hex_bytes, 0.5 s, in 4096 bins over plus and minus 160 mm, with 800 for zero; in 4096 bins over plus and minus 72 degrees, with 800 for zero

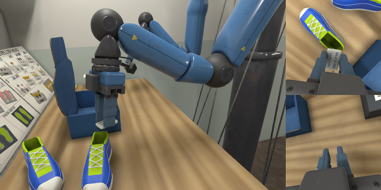R -76 143 869, -41 87 -27, -25 17 95, 18. L -103 207 379, -10 98 -16, -66 6 75, 31. Base. Camera 322, -1 35 93, 100 3 0

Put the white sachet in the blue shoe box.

800800800800800800D015AECC76A97EA8539FBFFF800800800
